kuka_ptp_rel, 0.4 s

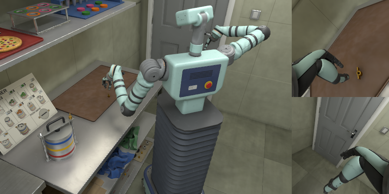R joints 103 103 -105 123 -133 63 -98, 458 -385 1168, 22 27 -94, 77 -63 0, 81, tips 13 -10 103, 18 89 104, 3 90 105. L joints 7 20 11 113 36 -108 65, 428 402 951, 0 1 -100, -82 -58 -1, 12, tips 12 -22 105, 13 -57 106, 6 -36 62. Torso joints 360. Base. Camera -1001 659 1884, 76 -30 -57, -34 -94 4

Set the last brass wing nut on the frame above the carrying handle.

R: PTP_REL {A1 -0.05, A2 -0.04, A3 -0.03, A4 -0.07, A5 0.01, A6 -0.09, A7 0.02}
L: PTP_REL {A1 -0.08, A2 0.72, A3 -3.39, A4 -3.41, A5 -2.50, A6 5.34, A7 0.01}
